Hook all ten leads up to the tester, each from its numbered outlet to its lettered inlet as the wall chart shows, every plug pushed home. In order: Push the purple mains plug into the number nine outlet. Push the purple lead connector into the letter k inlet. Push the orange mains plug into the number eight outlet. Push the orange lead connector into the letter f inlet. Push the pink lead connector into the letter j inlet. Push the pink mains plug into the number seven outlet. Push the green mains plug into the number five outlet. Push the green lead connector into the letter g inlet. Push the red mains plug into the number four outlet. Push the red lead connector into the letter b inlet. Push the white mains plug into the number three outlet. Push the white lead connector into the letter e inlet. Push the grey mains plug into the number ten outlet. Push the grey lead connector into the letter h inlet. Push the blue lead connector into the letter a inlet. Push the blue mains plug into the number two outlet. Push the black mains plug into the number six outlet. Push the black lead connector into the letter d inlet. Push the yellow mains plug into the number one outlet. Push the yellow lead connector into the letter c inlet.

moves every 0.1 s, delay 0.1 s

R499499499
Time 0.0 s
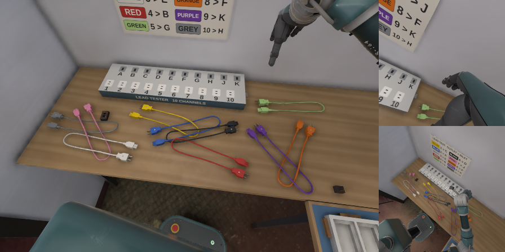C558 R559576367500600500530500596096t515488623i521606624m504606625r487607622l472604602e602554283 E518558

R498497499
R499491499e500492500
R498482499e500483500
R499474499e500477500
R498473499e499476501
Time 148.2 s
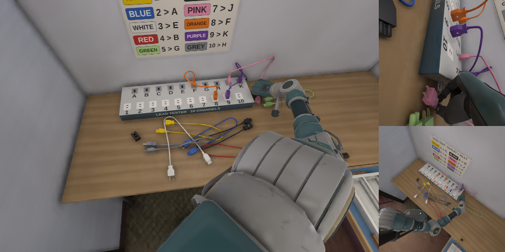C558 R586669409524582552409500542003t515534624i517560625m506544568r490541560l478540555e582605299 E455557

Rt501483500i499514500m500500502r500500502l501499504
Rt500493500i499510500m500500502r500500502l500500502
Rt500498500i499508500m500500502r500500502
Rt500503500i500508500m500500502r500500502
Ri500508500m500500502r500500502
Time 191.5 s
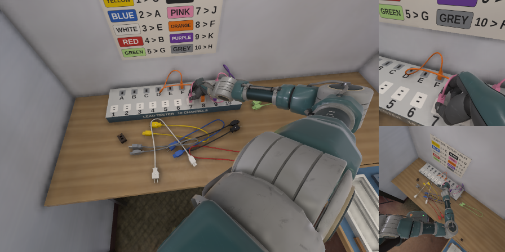C558 R500653390447585497486495599000t517540622i516566626m507545563r489543556l477541550e586580320 E455557

R496527486
R497527485
Rt504530484i508455477m500500499
hold
hold
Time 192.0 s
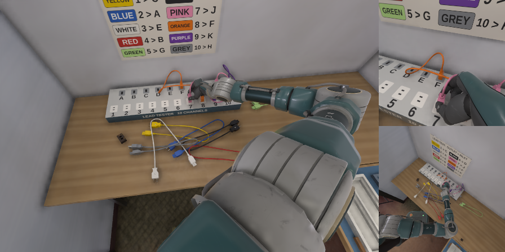C558 R499653390448586498486494599000t516542621i516568626m507545563r489543556l477541550e586581320 E455557

hold
R498528486
R498529486
hold
R498530485
R498530484
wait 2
R499510491496500501500t503527484e502496500
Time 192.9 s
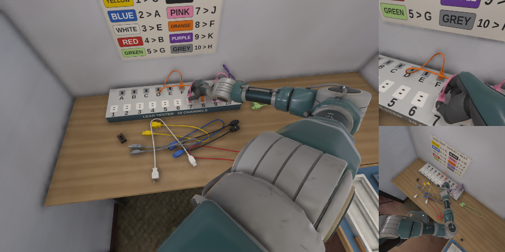C558 R499653390449586498485493599000t517543621i516569626m507545562r489543556l477541550e586581319 E455557

R500494497500500500500t502518491i506463485m499499503r501500502l501500501e505488501
R499491499t500497500i502482496m499498507r501499504l501498505e504489502
R497492499499499501500t500484503i501499500m499500508r501498508l502497506e500489506
R497494501496499497500t500482502i501502499m500500508r500498508l501499508
R498494505494499492500t500483502m500500505r500499508l501500508
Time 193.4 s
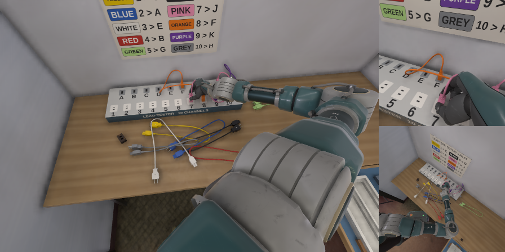C558 R501651388450586499486493599003t515538622i515568626m506543568r490541560l478539553e588579316 E455557

R499495507496499492500t500493501m500499504r499500506l501501507
Rt500499500i500497499m500500502r499501505l502502506
hold
R500497503500498499500l501503504
Ri500497500
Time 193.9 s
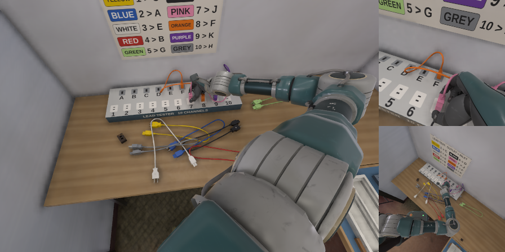C558 R500650390456590495487499599018t515524624i515571625m506543574r490540569l480538560e586574323 E455557

R500499502
hold
Rt500502500i500501500r500500497l500501499
R500500503t500504500l500500498
R500500504
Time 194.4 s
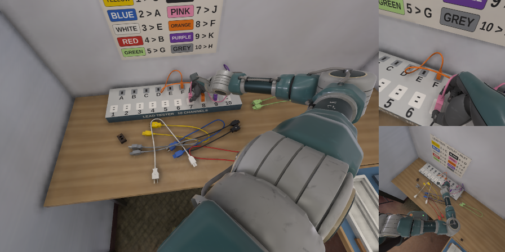C558 R501650390457590495486499599017t515524624i515569625m506543574r490541569l479540562e585573323 E455557

Rt500503500
R499500501t500503500
R499502500t499503500
R499505499t499503500
R500507498t500503500
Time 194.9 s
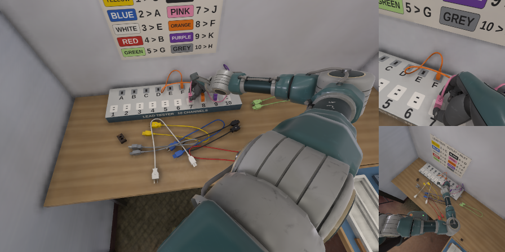C558 R501651391457590495486499599012t516530624i515570625m506543574r490540566l479539559e585574323 E455557

R500509497t500503500
R500511496t500503500
R500513495t500503500
R500514494t500503499i500495499r500500499l499500500
R500516494t500505499i500493499m500500498r500500498l500500499
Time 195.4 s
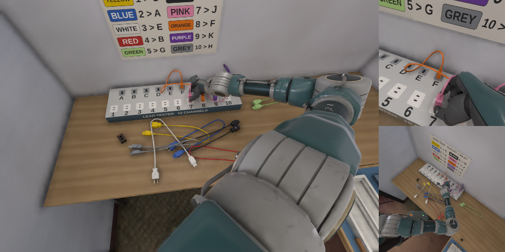C558 R501653391458590496485498599009t515533624i515570625m506544574r490540567l479539559e585576323 E455557

R501518494t500506498i500492499m500500497r500500497l500500498
R501519492t500508498i501491499
R501517491t500509497i501489498m500500498r500501498l500501499
R501516489t500510497i501488497m500500498r500501498l500501499
R501516488t500511497i501486497
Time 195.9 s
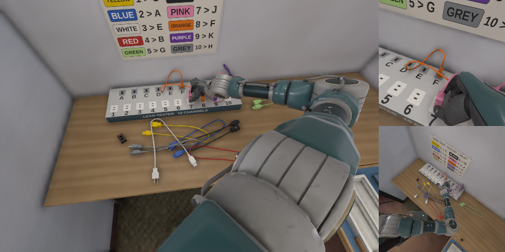C558 R501654390458591496484497599008t516534624i515570626m506544571r490540564l479539557e585578322 E455557

R501516488t500512496i502485496
R501516488
Rt501514496i503483496m500500499r500500498l500499499
Rt501514495i503481495
Rt501515495m500500498l500500499
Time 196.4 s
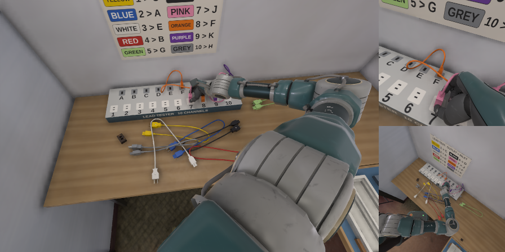C558 R501654389459591496483497599007t516535624i515571625m506544570r490541562l479541556e585577321 E455557

Rt500516494i502479494l500500499
R500513490497502502500
R500503495499501501500t500508497i501485497m500500502r500500501l500499501
R500496498500500500500t500496500i501493499m500499504r500500502l499500502
R500496499t499490501i500498500m500498504l499500502
R499497498t499490501i500499500m500499503r500500502l500500502
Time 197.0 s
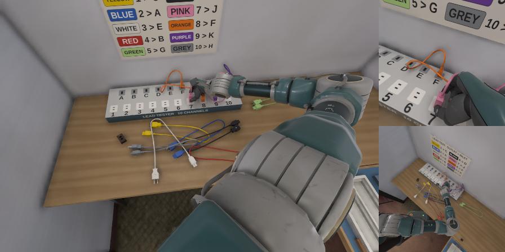C558 R501653389460592496482496598008t515533624i515570625m506543570r490541562l479540556e586575322 E455557

R498496500498503501500m500500502r500500503l500500502
R497495501496503501500r500500503l501499502
R497496501t500499500i500498500m500501501r500500504l501499503
Rm500501501l502498503
R499499500500500500500m500501501
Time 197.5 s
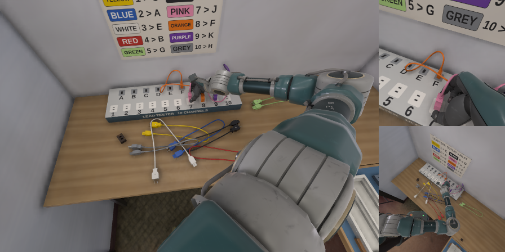C558 R500651390459591494485500599017t514524625i515570626m506542573r490540566l478540559e585574323 E455557

Ri500498499m500501501
hold
R499498500t500505500r500500499l500500499
R499497501t500506500i500501500l500501499
R498496501t500506500l500501499
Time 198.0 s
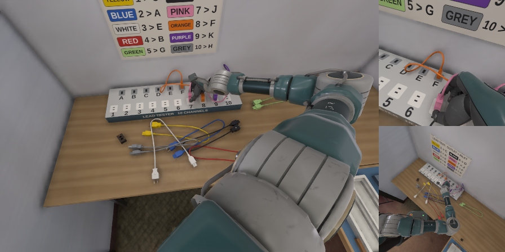C558 R500651390459591494486500599015t515526625i515569625m507543574r490540567l479538561e585574323 E455557

Rt500506500l500501499
R499498500t500505499
R500502500t500505499
R500505499t500505500
R499506498t500503500
